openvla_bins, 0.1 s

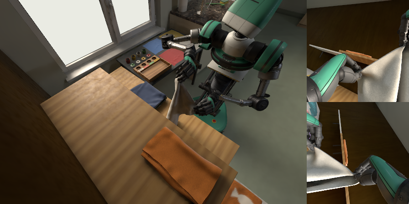R 140 -115 715, -66 75 -2, 35 28 -89, 0, tips 16 42 124, 22 52 126, 5 49 125, -12 47 122, -28 49 109. L 235 37 771, -91 39 -12, -19 -15 97, 0, tips 14 -41 125, 22 -53 126, 6 -51 125, -13 -47 122, -28 -49 109. Base. Camera 949, -6 -58 -81

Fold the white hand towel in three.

126 124 127 125 138 125 0 128 128 128 128 128 128 128 128 128 128 128 128 128 128 128 129 124 120 125 137 123 0 128 128 128 128 128 128 128 128 128 128 128 128 128 128 128 128 128 128
